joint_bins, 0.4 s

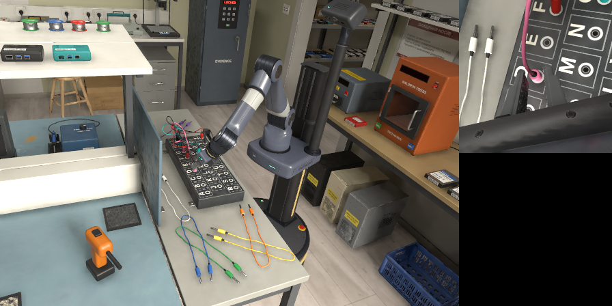R joints -10 44 83 -41 61 116, 557 -41 82, 10 -57 -81, -99 -14 -2, 23. Torso joints 472. Base. Camera 1418 873 924, -65 -56 -52, -70 70 12

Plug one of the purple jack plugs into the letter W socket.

124 125 126 131 134 127 61 128 128 128 128
